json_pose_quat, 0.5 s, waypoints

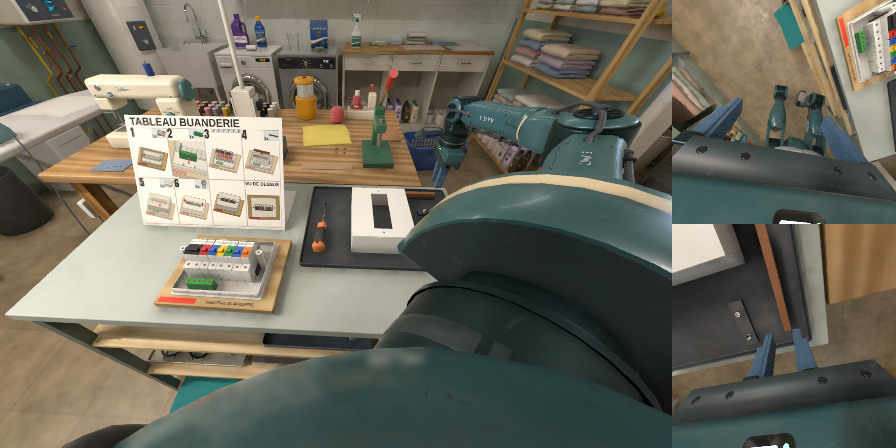R 303 -716 79, 1 0 -100, 66 -76 0, 25. L 341 161 326, 0 0 -100, 0 -100 0, 110. Base. Head -45 44. Camera 87 -58 495, 51 -51 -70, -71 -71 0
{"right": {"position": [0.303, -0.716, 0.079], "rotation": [0.000, 0.937, 0.350, 0.006], "gripper": 0.025}, "left": {"position": [0.341, 0.161, 0.326], "rotation": [0.000, 1.000, 0.000, 0.000], "gripper": 0.110}, "base": [0.000, 0.000, 0.000], "head": [-0.787, 0.772]}

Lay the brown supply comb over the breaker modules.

{"right": {"position": [0.307, -0.718, 0.042], "rotation": [0.004, 0.934, 0.357, 0.008]}}
